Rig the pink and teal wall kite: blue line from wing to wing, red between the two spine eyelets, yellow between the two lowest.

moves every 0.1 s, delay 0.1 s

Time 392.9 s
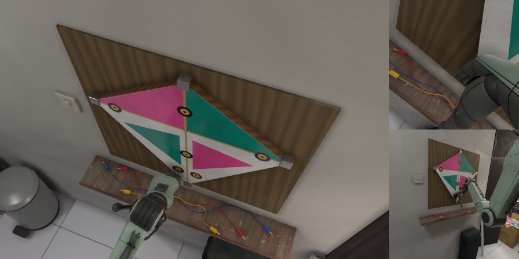C559 R474777358500600500527500596115t519487648i527625649m505626650r484626645e426760267

hold
Rm500498500
Ri497500500m500477498r500488501
Ri495500500m501448482r500451492
Ri493500499m502435455r502430465
Rm502452449r503439438
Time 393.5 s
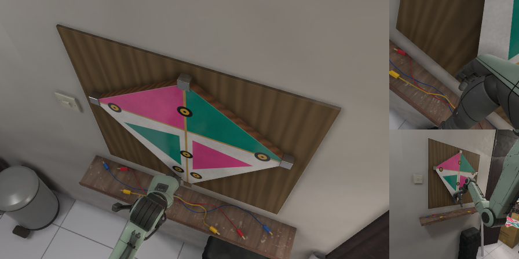C559 R474777358500600500527500596099t519487648i524624649m506586640r483593643e426760267

Rm502479463r504471444
Rm501495485
Rm501498492
Ri500501500m500500495
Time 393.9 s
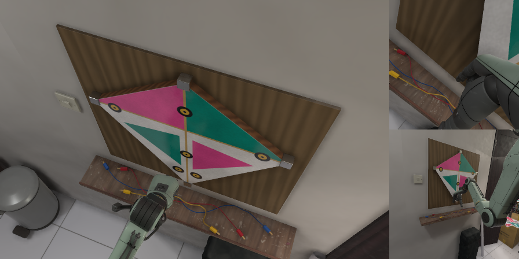C559 R474777358500600500527500596080t520487647i520621650m508553595r487548581e426760267

R499500501t500503501i500497500m500500496r500500499
R497501502501501501500t500505501i500496500
R494503504502503504500t500504501i500495500
R489504506503504506500t500504501i500495500
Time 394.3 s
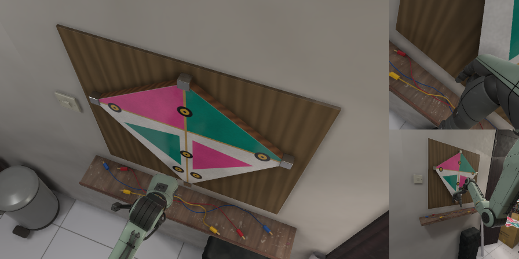C559 R473777359499600501528499596075t520491649i520617650m508552590r487548580e425761267

R484506508504505508500t500505500i500495500
R481507511506506509500t500505500i500495500
R477508513507507509500i500495500
R474509514506508510500t500504500i500495500
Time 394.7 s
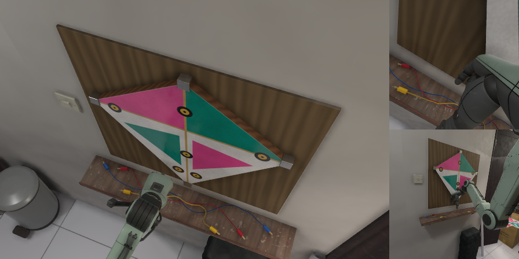C559 R465780364487599509536496593066t520496649i520611650m508552590r487548580e423761265

R471511516506508510500t500504500i500495500
R470511518506507510500t500504500i500495500
R469511519506507510500t499504500i499495500
R470511521505507510500t499504500i499495500
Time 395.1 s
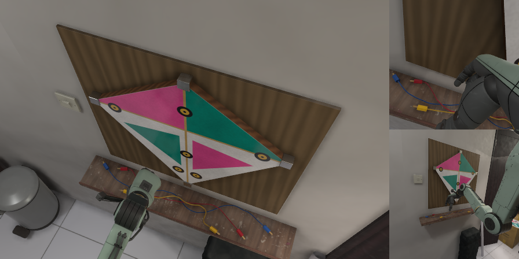C559 R452784372473594520548495588058t520501649i520604650m508552590r487548580e418762261

R471512521505507510500t500504500i500495500
R472512521505507511500t500504500i500495500
R473512520505506511500t500504500i500495500
R476512519505506511500t500504500i500495500
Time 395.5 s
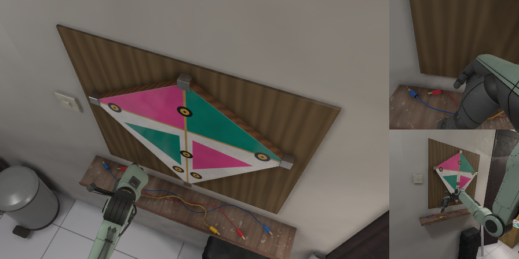C559 R438789382461587530557498582050t519506649i520598650m508552590r487548580e416763260

R480512517504506511500t500504500i500495500
R484511514503505509500t500504500i500495500
R488510511503504507500t500504500i500495500
R491509508503503506500t500505500i500495500
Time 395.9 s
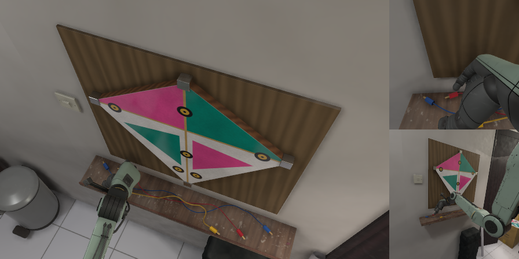C559 R430794390452579538564502577043t519510649i520592650m508552590r487548580e415763261

R494507505502502504500t500505500i500495500
R497505503t500505500i500495500
R499503502t500505500i500495500
Rt500505500i500495500
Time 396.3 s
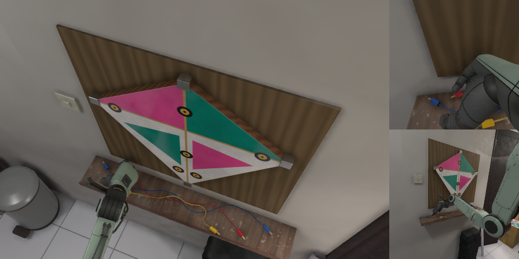C559 R427797392449576541566504575034t519516649i520586650m508552590r487548580e414763261

R500500500t500505500i500494500
Rt500505500i500494500
Rt500505500i500494500
Rt500505500i501494500
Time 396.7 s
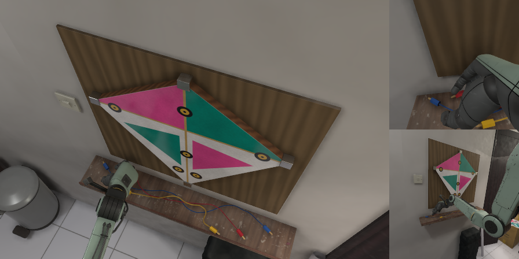C559 R427797392449576541566504575025t519522649i520580650m508552590r487548580e414763262

Rt500506500i501494500
Rt500506500i501494500
Rt500506500i500494500
Rt500506500i500494500
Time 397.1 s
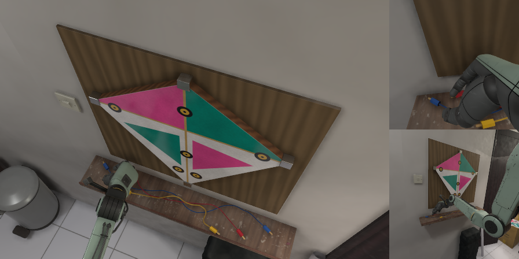C559 R427797392449576541566504575015t519528649i521573650m508552590r487548580e414763262

Rt500506500i501494500
Rt500506500i501494500
Rt500506500i501494500
Rt500506500
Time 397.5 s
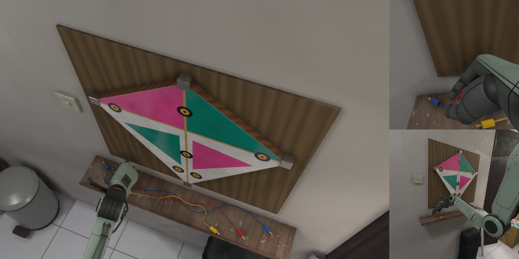C559 R427797392449576541566504575004t520535649i522566651m508552590r487548580e414763262

Rt500506500
Rt500506500
R498502502t500506500
R495505504t500506500
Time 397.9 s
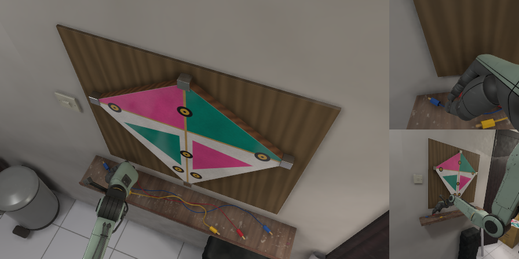C559 R427797392449576541566504575000t520543649i523562650m508552590r487548580e414763262

R491511509501501501500t500506500
R487517513t500503499i500497499
R487519512t500507498i501493498m500500498r500500498
R489518509t500504498i500495498m500500496r500500497
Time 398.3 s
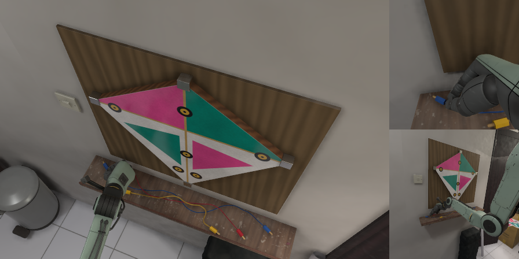C559 R423803397449575542566504575000t520547649i522563650m508552590r487548580e414762264

R486512506500495500500r500500496
R480504504501488500500i500498499m500500496
R476500504501484500500t501508498i501495498m500500498r500501498
R475500503500483501500t501513497i502490497m500500497r500501498
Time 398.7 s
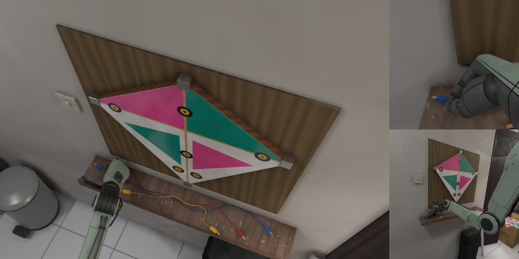C559 R415807399444575536557503582000t519545649i523559649m508552585r487548576e414762267

R475500503500485501500t501517495i502487495m500500496r500500497
R477499504501489501500t502515495i502490496r500500497
R481500504500493501500i502488495m500500496r500500497
R485500504500496500500t502512496i502489496m500501497r500501497
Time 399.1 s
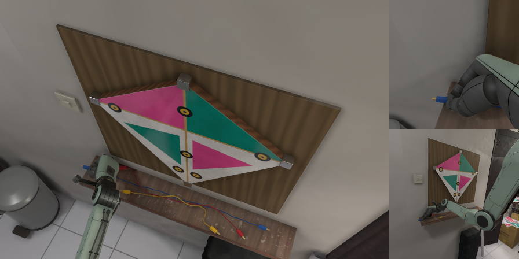C559 R404807400437574524539503592000t519547649i523561650m508552581r487549572e415760272

R490499503t502513496i502487495
R495499502i502486495m500501498r499501498
R498500501t501515495i502485494r499501498
Rt502515495m500501498
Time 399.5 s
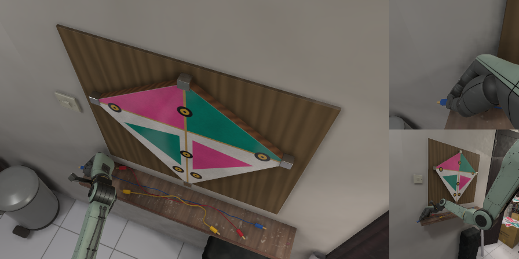C559 R400807402437574523537503593000t519547649i523561650m508554578r486550570e414760274

R500500500t501506498i501498499r500501499
Rt501505498m500499502r500500501
Rt501504498i501498499m500499504r500499503
Ri501497499m500499504
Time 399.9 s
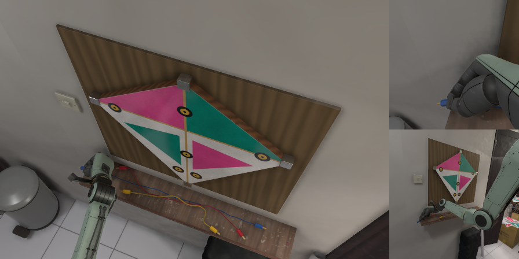C559 R400807402437574523537503593000t519548648i523563650m508553578r486551569e414760274

Rm500500503r500499503
hold
Ri500497499
Rm500500501
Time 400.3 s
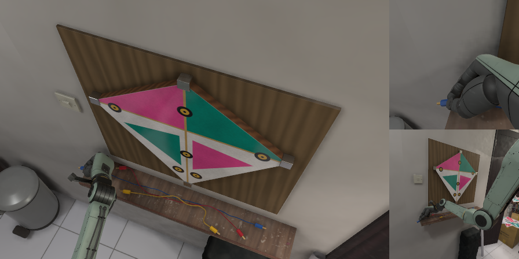C559 R400807402437574523537503593000t519548648i523563650m508553581r486550572e414760274

Rt500503499
Rt500499499i500502500m500499502r501500502
Rt500491500i499510501m500499505r501499505
Rt500487500i498515500m500500507r500499506
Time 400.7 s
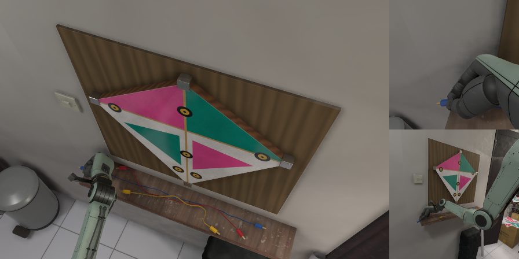C559 R400807402437574523537503593000t519547648i523564650m508552583r487549573e414760274

Ri498513500r500499505
hold
Rm500500501
hold
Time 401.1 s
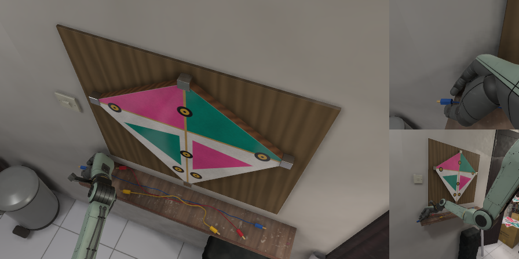C559 R400807402437574523537503593012t519534648i521578650m508553589r487548579e414760274

Rt500500501
R499500500500499499500
R499500500499499498500
R497499501499498496500t501501500
R496499502499497494500
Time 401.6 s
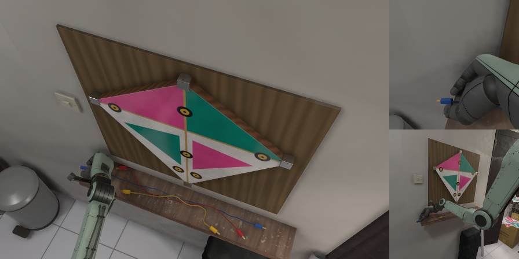C559 R400807402438576521536503593012t519534649i521578650m508553590r487548579e414760275

R495500502498497493500
R495502502498497493500
R496506502499498494500
R497509500499498495500
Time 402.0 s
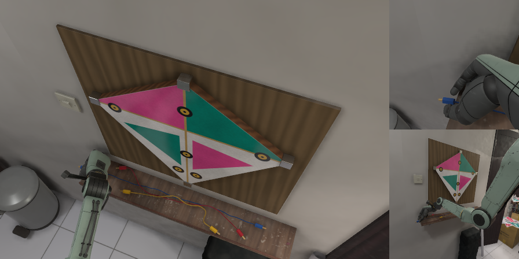C559 R398808402446582517532502595011t520535649i521578650m508553590r487548579e413759277

hold
R500502500
Rt499500500
Rt498500500
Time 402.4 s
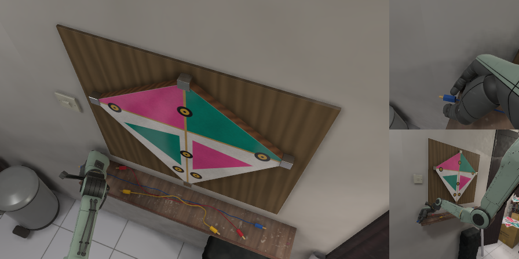C559 R397810402448584516531501595011t521535649i521578650m508553590r487548579e413759278

Rt498501500i499499500
R501499500t499505500i500496500
hold
R501499500t499505500i501495500
Rt499505500i501495500
Rt499505500
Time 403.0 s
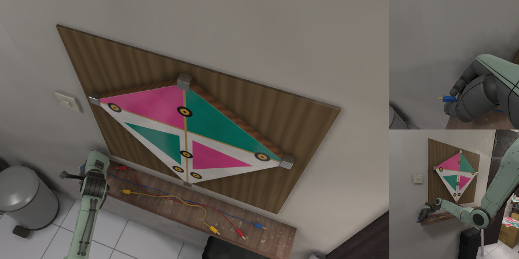C559 R398810402448584516531501595005t521540649i521574650m508553590r487548579e413759278

Rt498505500i500495500
Rt499503499i500497499
Rt500507497i501492497m500500497r500501498
Rt500512495i502488495m500499496r500500496
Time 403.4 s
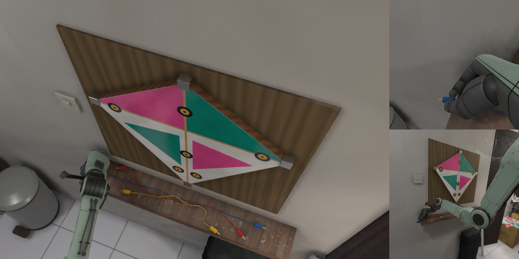C559 R398810402448584516531501595000t520542650i521571651m508553590r487548579e413759278

Ri502488496
Rt500510497m500500496r500500497
Rm500500496r500500497
Rm500500496r500500497
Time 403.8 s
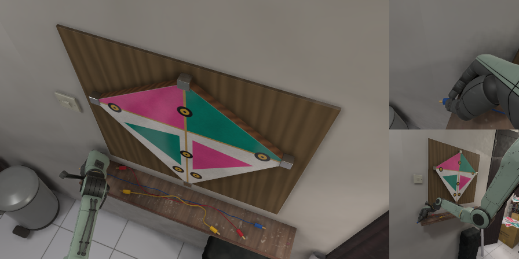C559 R398809402448584516531501595000t521546648i522567649m508552585r487548575e413759278

Rm500500496r500500497
Rm500500496r500501497
hold
Rt500506498i501494498r500500498
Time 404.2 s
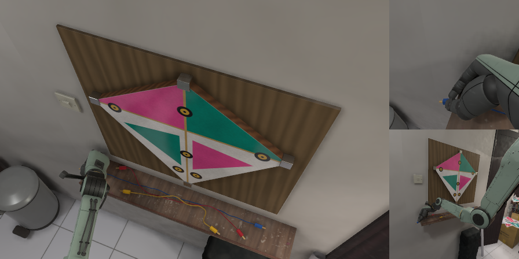C559 R398809402448584516531501595000t521546648i522567649m508552580r487549572e413759278

Rt500502499i500498499m500500501r500499501
Rt500499500i500501500m500500502
hold
Rt500499500i500501500r500500501
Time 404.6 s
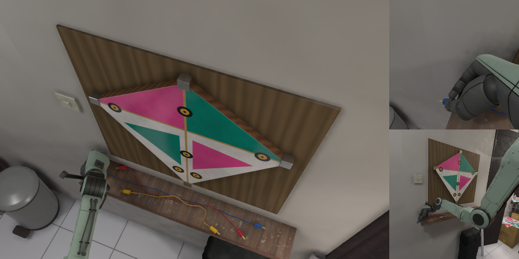C559 R398809402448584516531501595000t522545648i522568649m508552580r487548571e413759278

R500501500t500499500i500501500
Rt499496500i499503500
Rt499495500i499504500
Ri499504500
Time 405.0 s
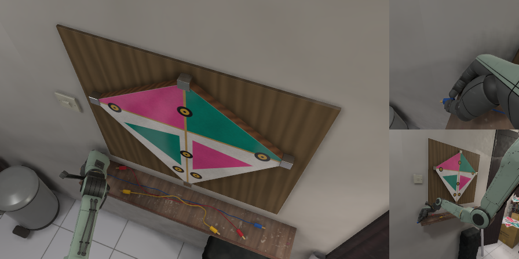C559 R398810402448584516531501595000t522543648i522570650m508552581r487548572e413759278

Ri500502500
Ri500500499
Ri500499500
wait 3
Rt498497501i499502501m500500503r500500503
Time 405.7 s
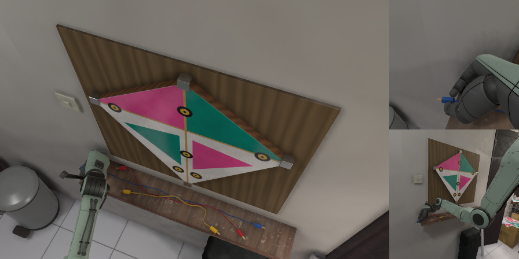C559 R398810402448584516531501595004t521539648i521573650m508552581r487548572e413759278

R499501500t498501501i500499501m500500509r500500508
R498502500t498503501i500496501r500500507
R498502500t499505500i501494500
Rt499506500i501493500
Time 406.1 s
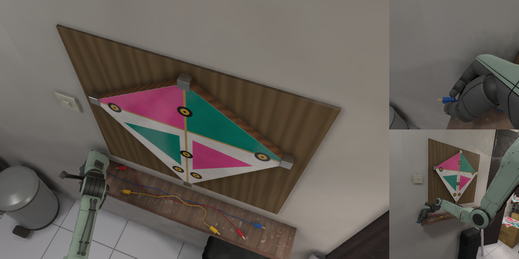C559 R397810403448584516531501595003t520540649i521571651m508552589r487548579e413759278

Rt500503499i501496499
Rt500506498i501493497m500500498r500500498
Rt501512497i502487496m500499496r500500496
Rt500512497
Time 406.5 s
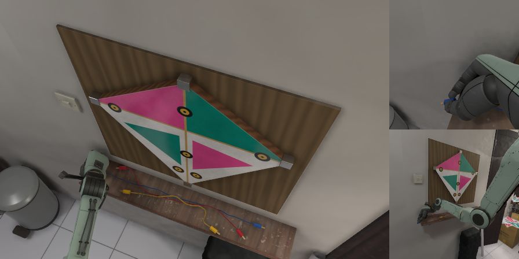C559 R397810403448584516531501595000t520543649i522567650m508552589r487548579e413759278

Rm500500496r500500496
Rt500511496i502488496m500500496r500500497
R501501499t500513496i502487495m500500496r500500497
Rm500500496r500501497
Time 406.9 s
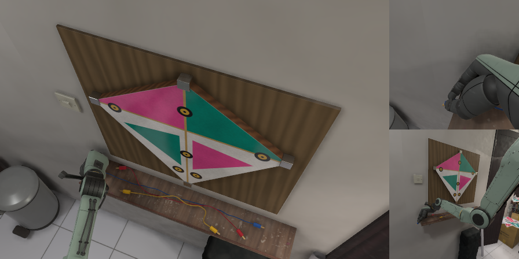C559 R397810403448584516531501595000t521545648i522565650m508552583r487548574e413759278

Rm500500496r500501497
Rm500500496r500501497
R500500500r500501497
Rm500501498
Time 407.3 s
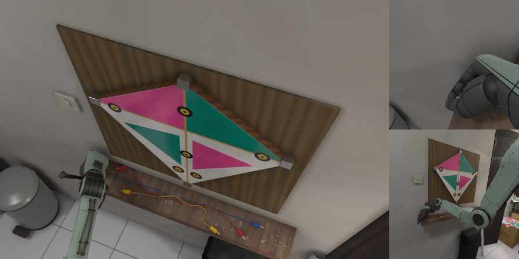C559 R396810403448584516531501595000t521548648i523562649m508552578r487550570e413759278

Rr500501498
Rm500502498r499502499
R500500500
hold
hold
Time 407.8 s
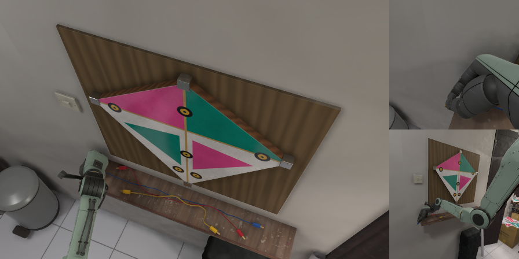C559 R396810403448584516531501595000t521548648i523562649m508554576r486552568e413759278

hold
Rt500509497i502492497
Rt500505497i501496498m500500502r501499501
Rt499495499i499507500m500499506r501497506
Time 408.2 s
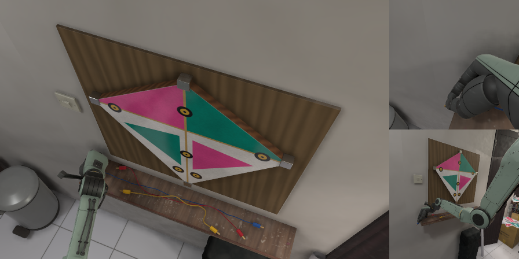C559 R396810403448584516531501595000t521548648i523562649m508554576r486552568e413759278

Rt499486500i498516501m500497510r500499508
Rt499486501i498517501r500498510
Ri498514501m500500503
Ri499505501m500500503
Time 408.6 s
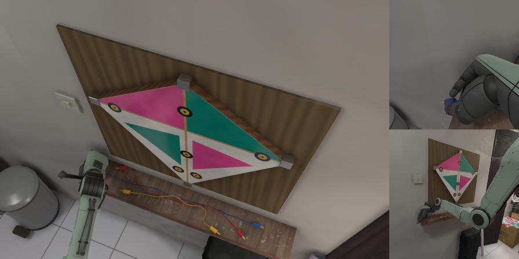C559 R396810403448584516531501595007t520537648i521575650m508551585r486550576e413759278

hold
Rt500500501i500499500m500500503
Rm500501502
hold
Rt500501500
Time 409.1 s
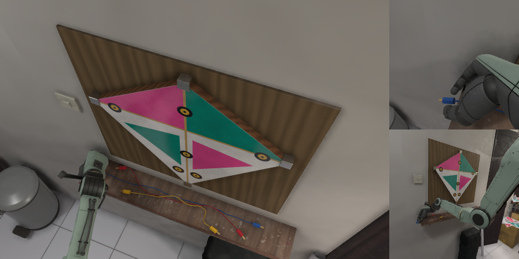C559 R396810403448584516531501595013t520533649i521580650m508552588r487549579e413759278

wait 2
R499501500499499497500
R499503500498499493500
R498502501498499492500
R497501501498499493500
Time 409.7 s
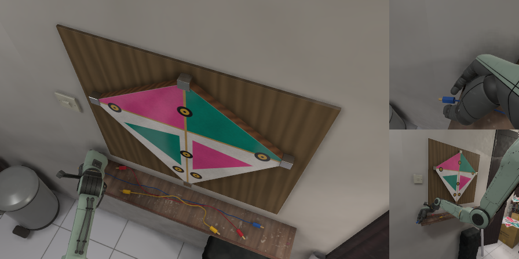C559 R396811403452587514530501595013t520534649i521580650m508552589r487549579e412759279

R498500501
hold
hold
Rt500502500i500499500
R500501499t500505500i500496500
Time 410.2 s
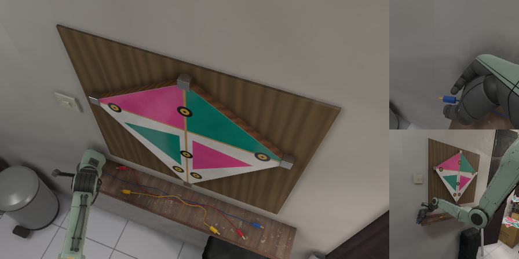C559 R396811403458590512529501596013t520534649i521580650m508552589r487549579e411758280

hold
Rt499505500i500496500
Rt500505500i501496500
Ri501496500
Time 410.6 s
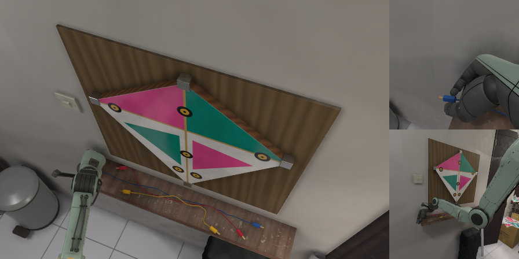C559 R396811403458590512529501596005t519539649i521576650m508552589r487549579e411758280

Rt500505500i500496500m500500501
Rt500501500i500499500
Rt500505498i500495498m500500499r500500499
Rt501510496i502490496m500499496r500500496
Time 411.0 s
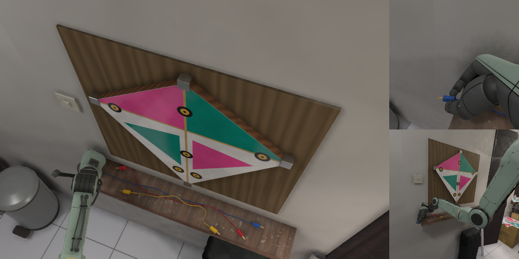C559 R396811403458590512529501596002t519542649i521574651m508552590r487549579e411758280

Rt501513496i502487496
Rm500500496r500500496
Ri501490497m500500496r500500497
Ri501489497m500500496r500500497
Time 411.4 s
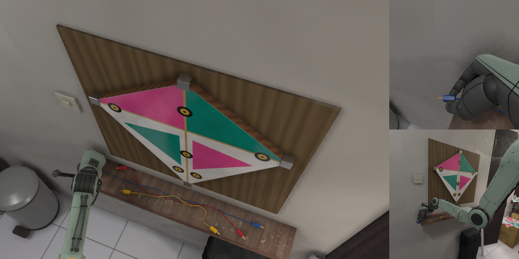C559 R396811403458590512529501596000t518544648i522571650m508552585r487549575e411758280

Rt503511496m500500496r500501497
Rm500500496r500501497
hold
Rm500500497r500501497
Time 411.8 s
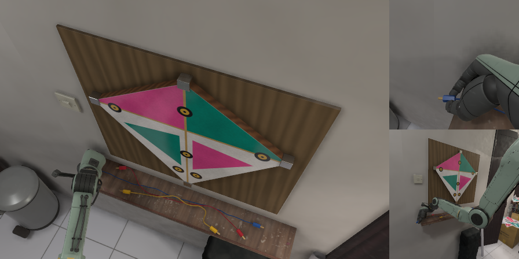C559 R396811403458590512529501596000t519543648i521570650m509552580r487550571e411758280

hold
R500499500t503514495i502488495m500501498r500501498
R499496500501501499500t504522492i504481492r500501499
R498492499502503498500i504480492m500502499
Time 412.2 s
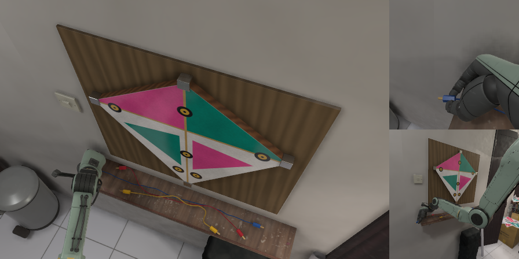C559 R396811403458590512530501596000t519543648i521570650m509553577r486551568e411758280

R496485498504507497500t504523492m500501499r500501499
R494477496507510496500i502480492
R494468493508512495500
R497461490509513494500
